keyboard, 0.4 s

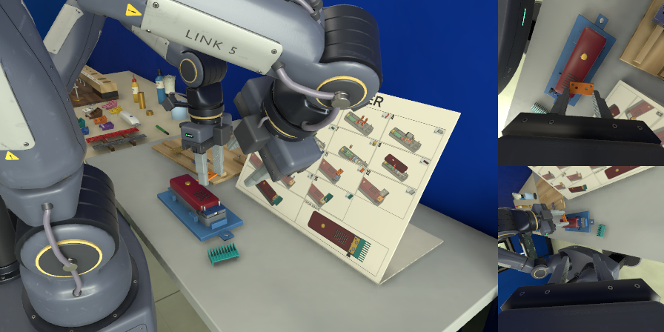R -12 228 482, -40 71 58, 40 71 -58, 46. L -91 377 737, 0 100 0, 52 0 86, 43. Base. Camera 469, -1 44 90, 100 3 0

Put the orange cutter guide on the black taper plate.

L> d9 f2 s46 e16 x9
